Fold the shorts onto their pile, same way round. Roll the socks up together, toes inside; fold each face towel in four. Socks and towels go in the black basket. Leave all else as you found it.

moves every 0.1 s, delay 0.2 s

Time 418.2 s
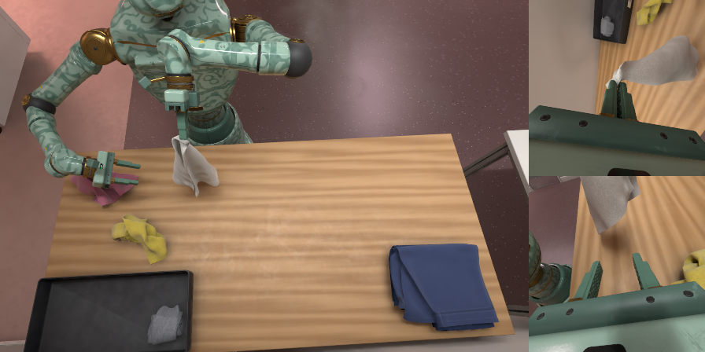C569 R392737343584554505506500400049e305717399 L445677346496571429504571571003e520650388

R505497502500500496500 L503496500500510500500
R505496502500500496500 L502497501499510500500
R505496502500500496500 L502497501499510500500
R504497503500500496497 L502496501500511500500
R504497502500500496500 L503496501500511500500
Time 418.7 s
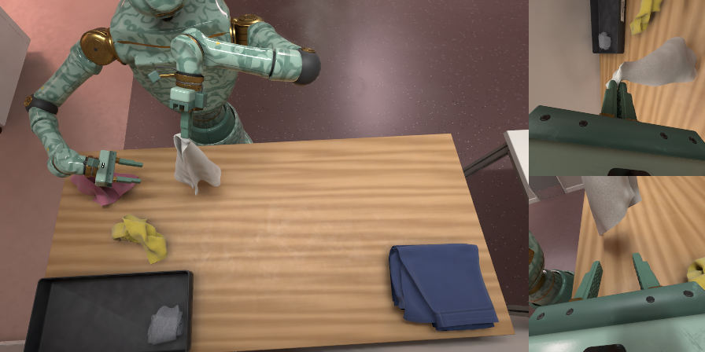C569 R395735344588547505506500400049e305719400 L446675346482571432518571568003e526657388

R505496502500500496500 L503496501500510500500
R505497502500500496500 L503496501500510500500e506513499
R505497503500500496500 L502496501500510500500e505513499
R505497503500500497500 L502497501500510500500e505514499
R505496502500499497500 L503496501500510500500
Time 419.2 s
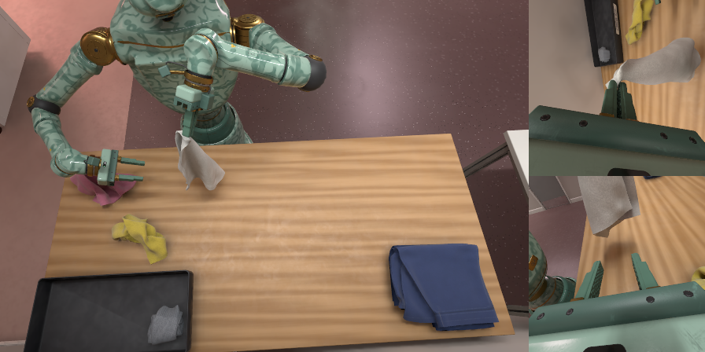C569 R398734345591541505506500400046e306721400 L448673346469571437531571564003e531664389

R505496502500499496500 L503496501500510500500
R505497503501500496500 L503497501500510500500
R504497502501500496500 L503496501499510500500
R504497502500500496500 L503496502499510500500
R505497503500500496500 L503496502500510500500
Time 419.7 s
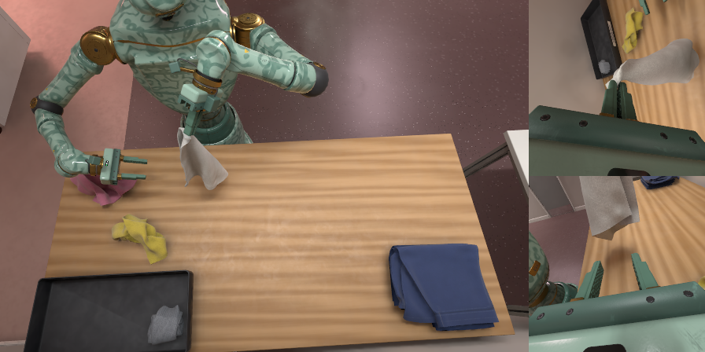C569 R400732346594535506507500400046e307723401 L449672346458571444542571557003e534671389

R505496503500500497497 L502496502500510500500
R504496502500500497497 L502496501500510500500
R504496502500500496500 L503496501500511500500
R505497502500500496500 L503497502500511500500
R505497503500500496500 L503496502500510500500
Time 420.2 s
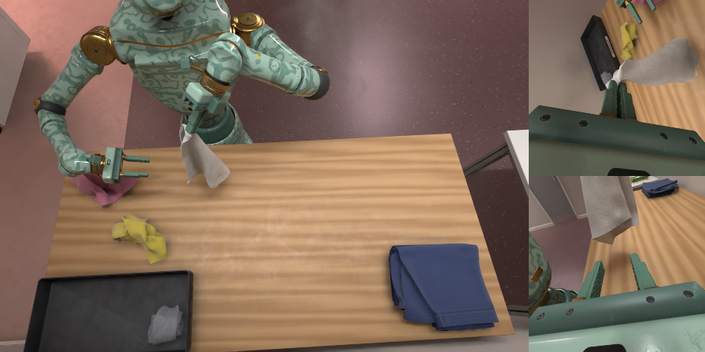C569 R403731347596529506506500400043e308725402 L451670347448571452551571548003e535675389

R505497503500500496500 L503496502500510500500
R505496503500500496500 L503496502499510500500
R505496502500500496500 L503496502499510500500
R504497502501500496500 L503496502500510500500
R504497502501500497500 L503497502500510499500
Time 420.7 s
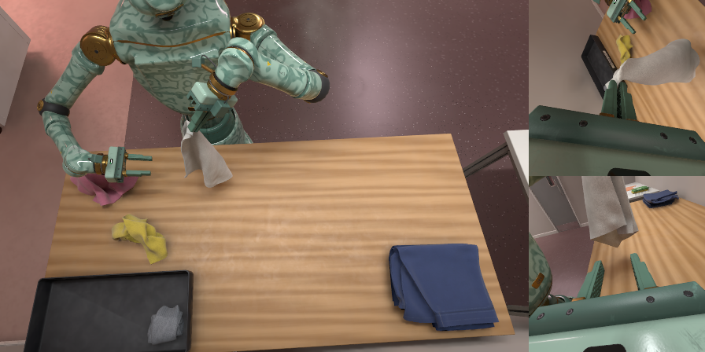C569 R405729348597521506506500400043e309728402 L452668348440571463560571537003e536678389

R504497502500500497500 L503496502500510500500
R504496503500500496500 L504496502500510500500
R505496503500500496497 L504496502500510500500
R505497502500500496497 L503496502500510500500
R504497502500500496500 L503496502500510500500
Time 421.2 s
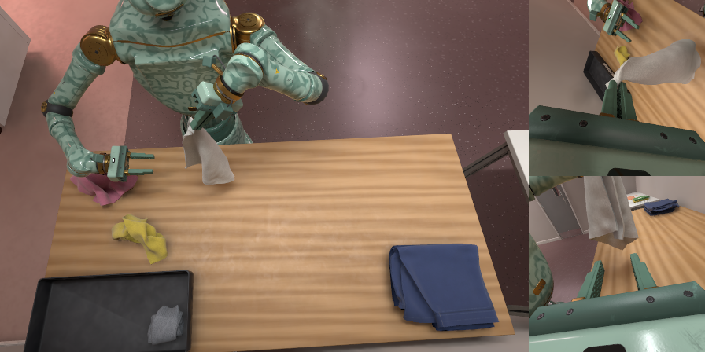C569 R407727349599515506506500400043e311730403 L454666348434571474566571526003e535679388

R504497502500500496500 L504496502499511500500
R505496503500500497500 L504496503499511500500
R505496503500500497500 L504496503500510500500
R504496502500500496500 L504496502500509500500
R503497502 L503497502500508500500
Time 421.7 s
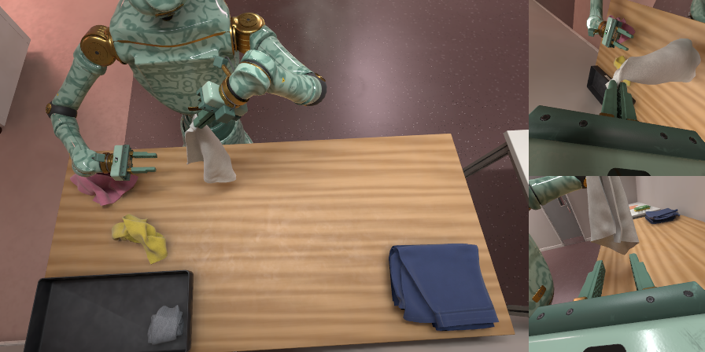C569 R410726350599509506506500400040e313733404 L456664349431571486569571514003e534679387

R502498501500500498500 L502498501500506500500
R501499501
L500499501
hold
hold
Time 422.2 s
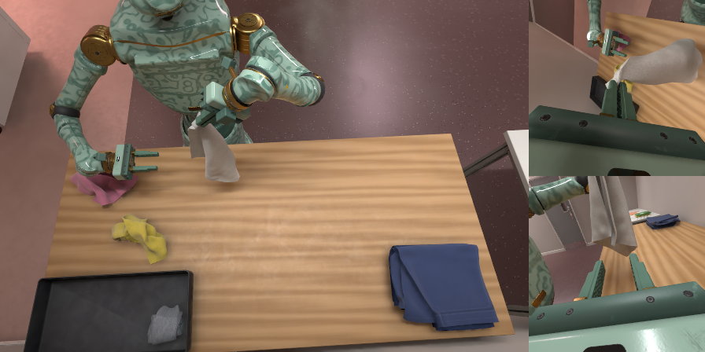C569 R411725350600504506506500400040e314735404 L458663349429571496570571505003e532678386

hold
hold
L500499501
L500499502
hold
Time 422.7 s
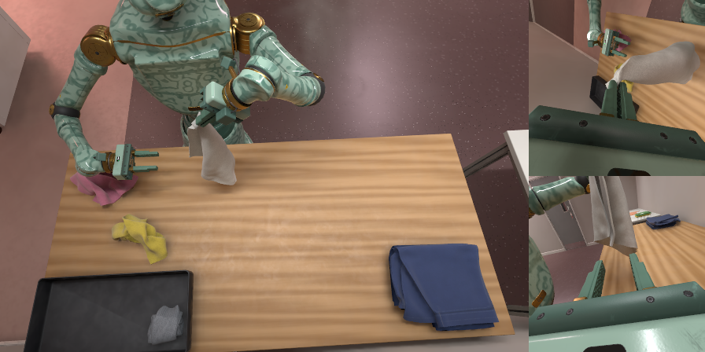C569 R411725350600504506506500400040e314735404 L458663350429571496570571505003e532678386

hold
hold
hold
hold
hold
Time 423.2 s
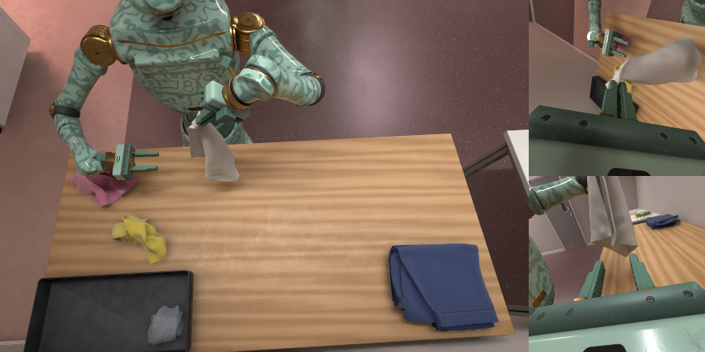C569 R411725350600504506506500400040e314735404 L458663350429571496570571505003e532678386

hold
hold
hold
hold
hold
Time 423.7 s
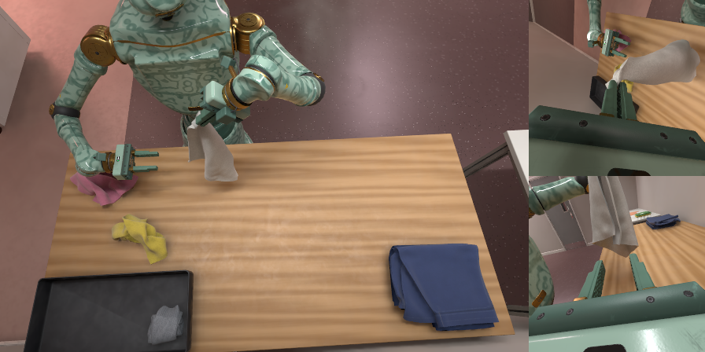C569 R411725350600504506506500400040e314735404 L458663350429571496570571505003e532678386

hold
hold
hold
hold
hold
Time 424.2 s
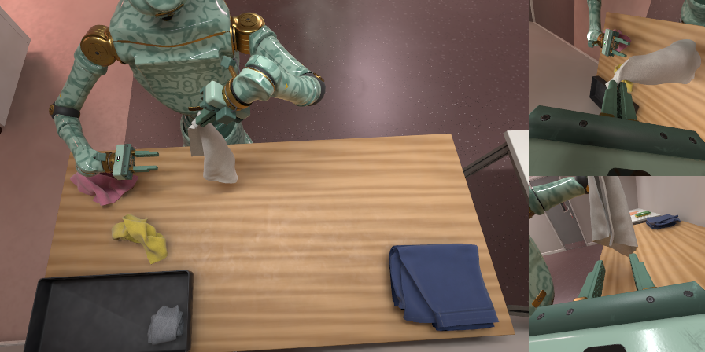C569 R411725350600504506506500400040e314735404 L458663350429571496570571505003e532678386

hold
hold
hold
hold
hold
